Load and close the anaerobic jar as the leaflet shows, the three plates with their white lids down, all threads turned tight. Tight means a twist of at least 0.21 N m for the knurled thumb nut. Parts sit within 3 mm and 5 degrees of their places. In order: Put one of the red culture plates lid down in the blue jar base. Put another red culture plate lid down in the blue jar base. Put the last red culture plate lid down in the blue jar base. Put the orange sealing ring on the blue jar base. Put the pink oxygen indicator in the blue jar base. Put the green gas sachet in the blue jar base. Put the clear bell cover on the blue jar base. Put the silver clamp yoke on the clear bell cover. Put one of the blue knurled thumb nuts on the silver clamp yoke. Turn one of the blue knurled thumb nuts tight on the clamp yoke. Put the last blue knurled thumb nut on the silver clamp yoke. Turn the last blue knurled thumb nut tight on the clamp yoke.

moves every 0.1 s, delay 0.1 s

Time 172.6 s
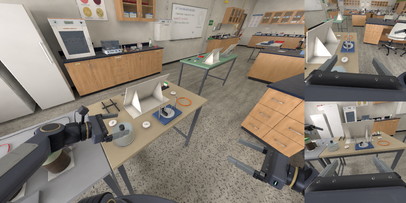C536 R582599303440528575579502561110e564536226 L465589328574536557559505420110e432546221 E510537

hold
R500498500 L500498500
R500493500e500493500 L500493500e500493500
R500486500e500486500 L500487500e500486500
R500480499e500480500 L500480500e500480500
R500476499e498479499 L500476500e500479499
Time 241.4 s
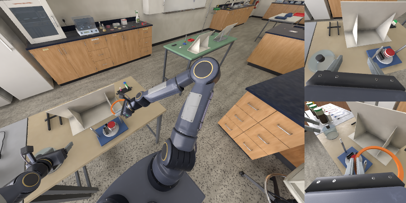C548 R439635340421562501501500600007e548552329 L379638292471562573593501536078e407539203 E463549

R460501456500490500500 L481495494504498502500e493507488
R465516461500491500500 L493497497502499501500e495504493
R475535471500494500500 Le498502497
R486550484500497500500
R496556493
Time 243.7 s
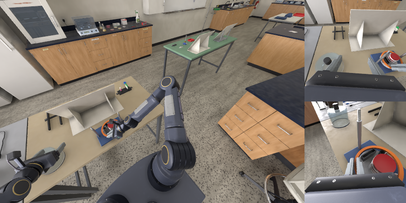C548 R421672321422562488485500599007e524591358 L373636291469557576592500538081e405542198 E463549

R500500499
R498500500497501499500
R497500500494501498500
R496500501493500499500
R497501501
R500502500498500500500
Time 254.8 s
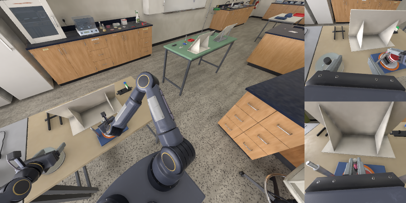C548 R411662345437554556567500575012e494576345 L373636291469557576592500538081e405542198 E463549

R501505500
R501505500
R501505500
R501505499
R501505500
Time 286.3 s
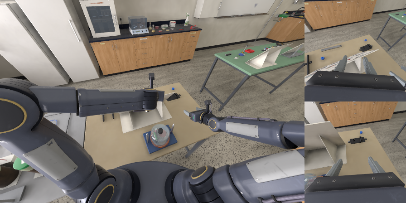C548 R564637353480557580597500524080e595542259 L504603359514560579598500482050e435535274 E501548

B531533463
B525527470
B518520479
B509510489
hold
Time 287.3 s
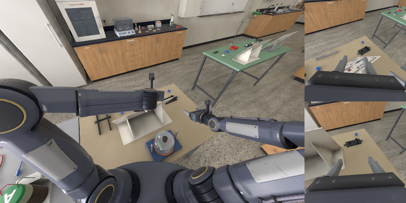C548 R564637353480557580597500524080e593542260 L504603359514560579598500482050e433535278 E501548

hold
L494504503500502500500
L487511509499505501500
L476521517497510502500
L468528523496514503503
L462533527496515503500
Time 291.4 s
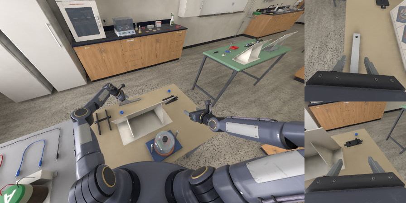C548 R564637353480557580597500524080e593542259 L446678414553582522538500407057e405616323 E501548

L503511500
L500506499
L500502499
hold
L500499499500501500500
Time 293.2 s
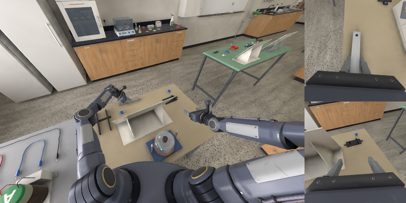C548 R564637353480557580597500524080e593542259 L447682414553582521537500407027e407619324 E501548

L509460487
L515454477500499500500
L521455469e478461480
L525455463e482457480
L526457462500499500500
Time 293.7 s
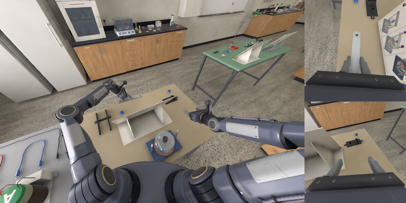C548 R564637353480557580597500524080e593542259 L454661404553582522538501408027e398604318 E501548

L527457461
L527457461500499499500
L527456461
L527455461
L526457462499499500500
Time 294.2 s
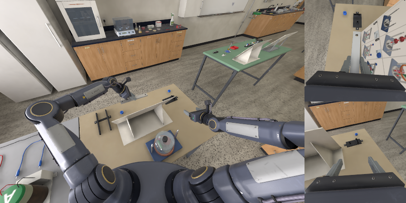C548 R564637353480557580597500524080e593542259 L467639384552582524540501408027e393583307 E501548

L527457462
L529458460500499500500
L529461458
L530467456500499499500
L532472453500499499500
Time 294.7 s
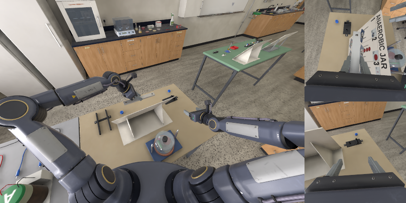C548 R564637353480557580597500524080e593542260 L481619364552582524542501409027e396565295 E501548

L533481452500499500500
L535487450500499500500
L536495448
L535503449500499499500e521477481
L534511450
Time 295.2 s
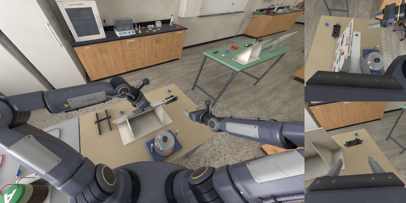C548 R564637353480557580597500524080e593542260 L499613339551582526544501410027e403550283 E501548

L533518451500499500500
L531526454500499500500
L529532458500499500500
L526536462500499500500
L524538464
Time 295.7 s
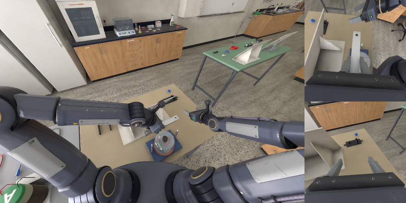C548 R564637353480557580597500524080e593542260 L515625315551582527546501411027e417541280 E501548

L518534472500499499500
L512530479
L506520489
L502511495
L499505499
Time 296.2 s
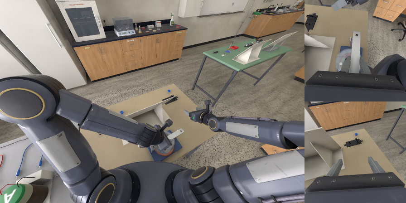C548 R564637353480557580597500524080e593542260 L523640305551582527547500412027e435538286 E501548

L499503499
L499502499
hold
hold
hold
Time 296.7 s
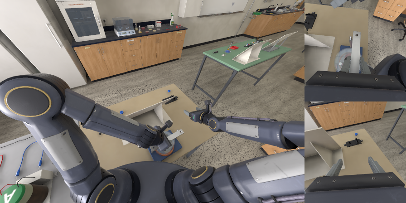C548 R564637353480557580597500524080e593542260 L523642305551582527547500412027e437539288 E501548

hold
hold
L499499500
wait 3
L498499499
L498500502
L497500504
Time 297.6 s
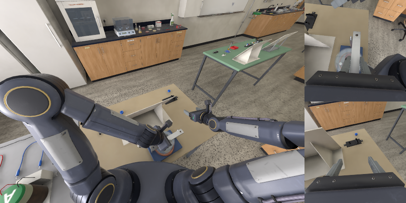C548 R564637353480557580597500524080e593542260 L522642305551582527547500412027e437539288 E501548

L497500505
L497500504500500500500
L497500504
L497500505
L497500505
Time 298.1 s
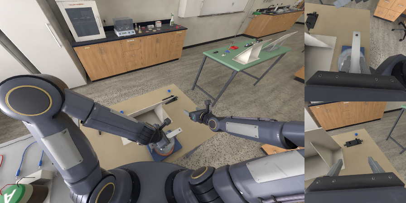C548 R564637353480557580597500524080e593542260 L521642308551582527547500412027e436539288 E501548

L498500504
L498500504
L498501503
L498502501
L499503499
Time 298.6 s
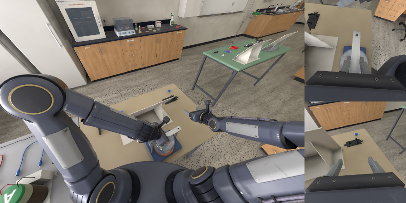C548 R564637353480557580597500524080e593542260 L520643311551582527547500412027e435540289 E501548

L500504499
L500505499
L499505499
L499505499
L499506499
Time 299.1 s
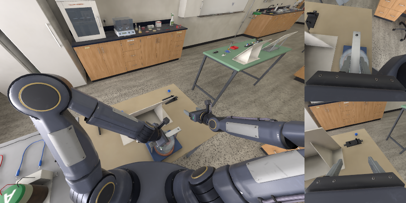C548 R564637353480557580597500524080e593542260 L521646311551582527547500412027e437541292 E501548

L499506499
L499505498
L499505498
L499505499
L499505499
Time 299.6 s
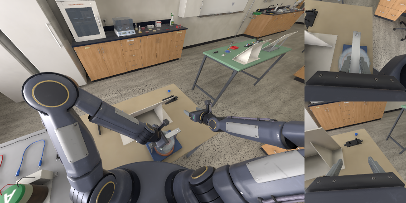C548 R564637353480557580597500524080e593542260 L520649311551582527547500412027e438543296 E501548

hold
hold
hold
L499499499
hold
hold
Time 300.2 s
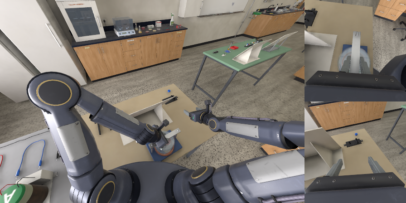C548 R564637353480557580597500524080e593542260 L520650311551582527547500412027e438544297 E501548

hold
L500499499500500500517
hold
hold
hold
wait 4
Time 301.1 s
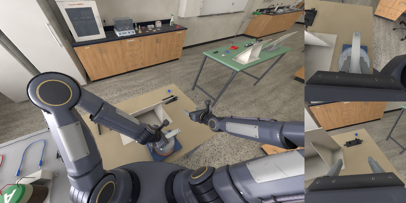C548 R564637353480557580597500524080e593542260 L521650311551582527547500412027e438544297 E501548

hold
L499500499
hold
hold
L499493499
L498485500500499500500
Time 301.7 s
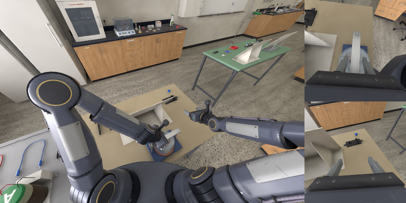C548 R564637353480557580597500524080e593542260 L521650311551582527547500412044e438544297 E501548

L497474501500498500500e486488475
L495468503499497500500e475493479
L493463505498496500500e468498481
L485459511496492501500
L476453517495487501503
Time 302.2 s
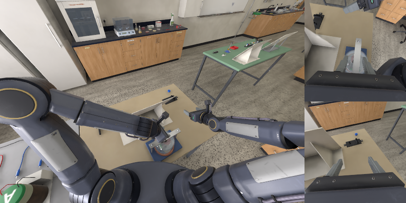C548 R564637353480557580597500524080e593542260 L518635313549582528552499414044e429540287 E501548

L467453523493483501500
L461457528491479502505
L456467533489475502500
L451476536488472502500
L447486539488470503500
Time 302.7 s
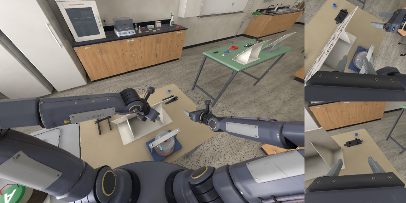C548 R564637353480557580597500524080e593542260 L500614327536588531578489439049e417538269 E501548

L445493540488469503503
L445501540488469503500
L446508539488470503500
L448518538488471503500
L450528535489472503500
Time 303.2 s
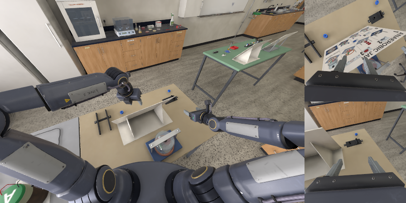C548 R564637353480557580597500524080e593542260 L473613348517596524598485490052e415539273 E501548

L455538531490474503500
L460545527492477503503
L465551524493480503500
L467554522493481503500
L469555522493482502500
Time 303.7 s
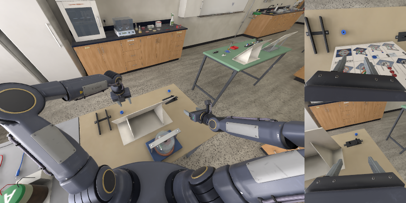C548 R564636353480557580597500524080e593542260 L452635363505599512594491533055e412548290 E501548

L471554521494483502500
L470556521494484502500
L472554520495485502500
L477548518496489502500
L483540514498493501500
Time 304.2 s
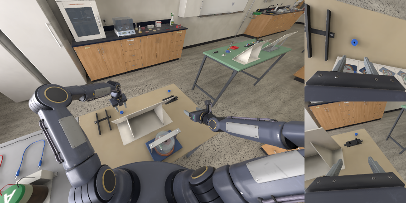C548 R564637353480557580597500524080e593542259 L438663374500600501581499559055e411564308 E501548

L490525509
L495511504
hold
hold
L501499499500500500500
hold
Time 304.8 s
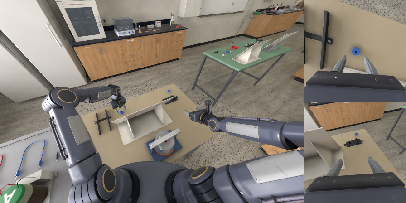C548 R564637353480557580597500524080e593542259 L434672377500600500579500562055e410573314 E501548

L500500499
L498506501
L496513504
L496520506
L496523505
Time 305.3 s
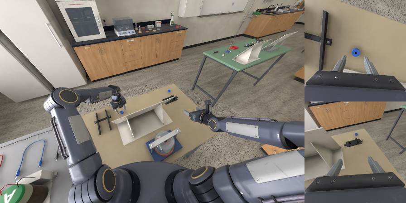C548 R564637353480557580597500524080e593542259 L433675378500600500579500562055e410575316 E501548

L497520503
L499512501
L500505499
hold
L500499499
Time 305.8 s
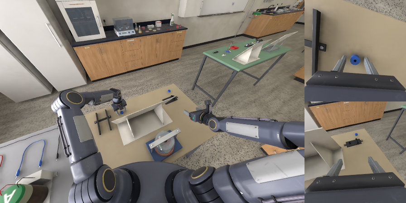C548 R564637353480557580597500524080e593542259 L432683380500600500579500562055e411581319 E501548

L500499499500500500460
L500499499500500500460
L500499499500500500460
L500499500500500500461
hold
hold
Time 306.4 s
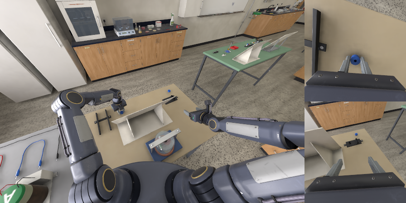C548 R564637353480557580597500524080e593542259 L432683380500600500579500562028e411581319 E501548

hold
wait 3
L500493499
L499485499
L494471499
L488461499
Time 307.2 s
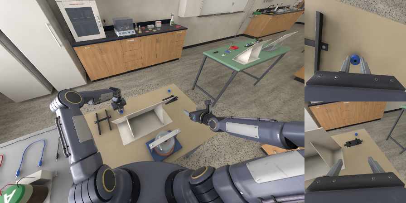C548 R564637353480557580597500524080e593542259 L432679380500600500579500562028e411579318 E501548

L480453499
L473451499
L468449500
L467450500
L469451500
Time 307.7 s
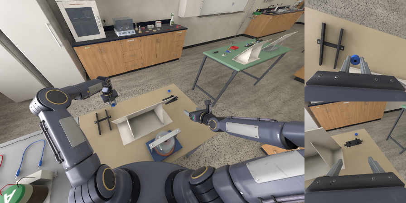C548 R564637353480557580597500524080e593542259 L420655381500600500579500562028e407569309 E501548

L470453499
L477465499
L485477499
L492488500
hold
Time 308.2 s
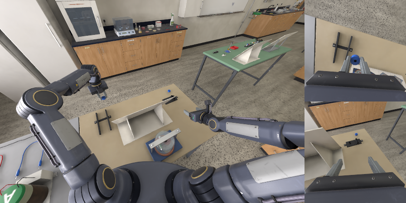C548 R564637353480557580597500524080e593542259 L408637381500600500579500562028e405565304 E501548

hold
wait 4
L501499498
hold
hold
hold
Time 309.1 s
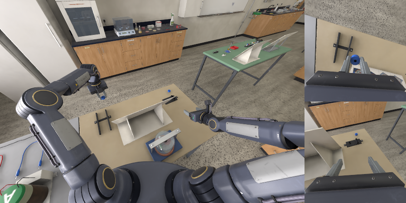C548 R564637353480557580597500524080e593542259 L408637381500600500579500562028e405564304 E501548

B500498502
B500491510
B500480520
B501469532
B502459541
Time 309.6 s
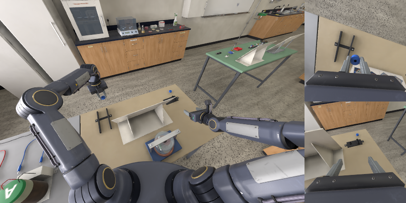C548 R565636353480557580597500524080e593542258 L408637381500600499579500562028e405564305 E501548

B503450551
B503442559
B504438565
B504433570
B505431572
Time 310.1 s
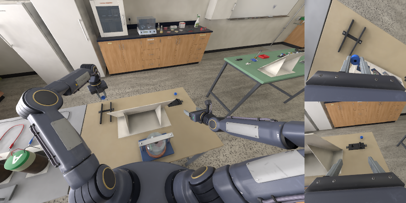C548 R564636353480557580597500524080e590542257 L408637381500600500579500562028e404564307 E501548

B505429573
B505428573
B504432570
B504435567
B504440562
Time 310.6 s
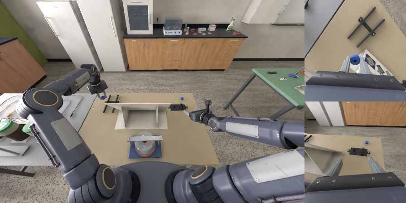C548 R564637353480557580597500524080e590542258 L407637381500600500579500562028e403564306 E501548

B503448554
B502457544
B501466535
B500477524
B500488512
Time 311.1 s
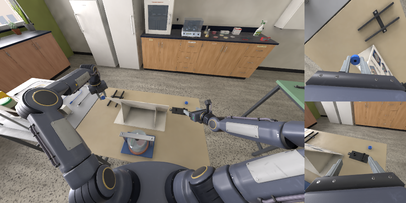C548 R564637353480557580597500524080e591542259 L407637381500600500579500562028e404564305 E501548

hold
hold
hold
hold
L501498497
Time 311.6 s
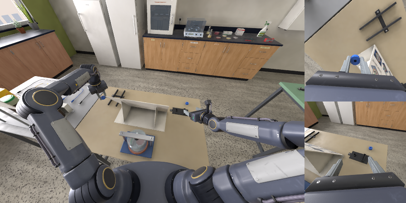C548 R564636353480557580597500524080e593542259 L408637381500600499579500562028e405564304 E501548

L500493491
L500487482
L503479467
L509476454500499500500
L519480448500498500500
